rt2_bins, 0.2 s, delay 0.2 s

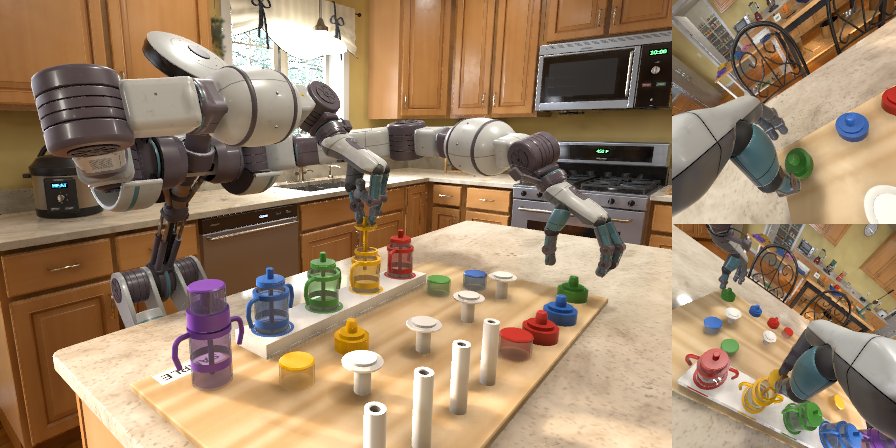R 656 52 198, 3 0 -100, 100 0 3, 0, tips 22 43 153, 24 70 155, 8 56 79. L 984 354 94, 0 0 -100, -100 0 0, 80, tips 21 -8 154, 34 -108 155, 9 -108 155. Base. Camera 1218 -667 373, -65 73 -21, 74 67 0

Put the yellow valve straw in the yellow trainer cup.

0 128 128 118 128 128 128 254 128 128 128 128 128 128 128 128 128 128 128 128 128 128 128 83 128 128 128 128 128 128 128 128 128 128 128 128
